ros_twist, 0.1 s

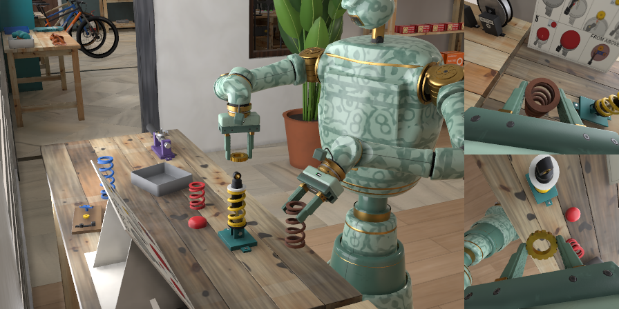R 503 -139 217, 0 -2 -100, 86 -51 1, 52. L 599 156 167, 78 -18 -60, -23 -97 -1, 51. Base. Camera 1531 946 745, -64 -69 -33, -73 68 -1

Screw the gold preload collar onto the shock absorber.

right_twist: {linear: {x: 0.158, y: 0.150, z: 0.061}, angular: {x: 0.00, y: -0.02, z: 0.31}}
right_gripper: {position: 0.043}
left_twist: {linear: {x: 0.000, y: 0.000, z: 0.000}, angular: {x: 0.00, y: 0.00, z: 0.00}}
left_gripper: {position: 0.041}
cmd_vel: {linear: {x: 0.000, y: 0.000}, angular: {z: 0.00}}
